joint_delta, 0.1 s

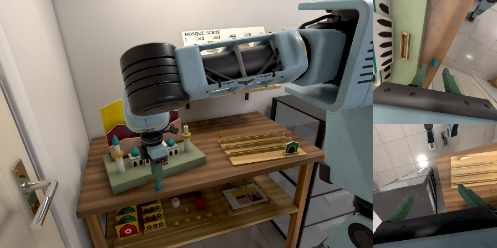R joints 100 38 -82 125 -86 97 -93, 341 -132 279, 0 0 -100, 0 100 0, 110. L joints 104 94 -124 100 -96 59 -72, 279 578 62, 0 -1 -100, -98 -18 0, 40. Torso joints 504. Base. Camera -337 633 513, 88 -23 -41, -28 -96 -5

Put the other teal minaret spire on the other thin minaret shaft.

R500499500499500500500500 L485487488488498469499500 B500500500
